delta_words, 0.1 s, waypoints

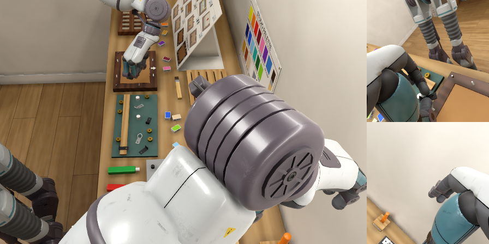R 163 448 233, 0 100 0, 94 0 34, 119, tips 21 -14 152, 30 130 154, 6 130 155. L -139 922 994, -2 100 -5, 50 5 86, 0, tips 24 -43 133, 27 -71 136, 9 -55 81. Base. Camera 988, 3 76 64, 100 -4 0

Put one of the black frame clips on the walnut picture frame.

R right 0 tipaway 0 L left 45 down 4 away 100 ccw 31 open 1t501496498i501504498m500500500 B500500500
